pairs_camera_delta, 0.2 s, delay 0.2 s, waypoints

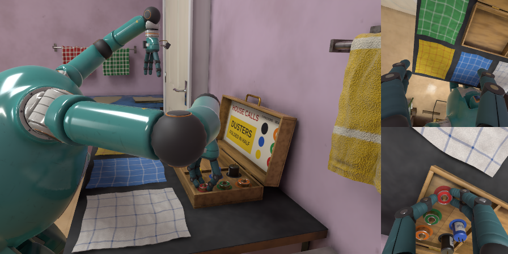R 41 169 786, -2 97 26, -70 -19 68, 23, tips 0 -22 146, 12 18 147, -12 18 147. L -166 -241 1169, -2 97 25, 45 23 -86, 126, tips 0 75 145, 12 -74 147, -12 -74 147. Base. Camera 413, 2 -97 -25

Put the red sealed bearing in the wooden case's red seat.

R: position x=+0 y=+0 z=+1 rotation rx=+0.2 ry=+0.5 rz=+0.1 grip=-14 thumb thumb_x=+0 thumb_y=+4 thumb_z=-1 index index_x=+0 index_y=-2 index_z=-1 middle middle_x=+0 middle_y=-3 middle_z=-1 | L: position x=+0 y=+0 z=+0 | base forward=+0 left=+0 turn_left=+0.0
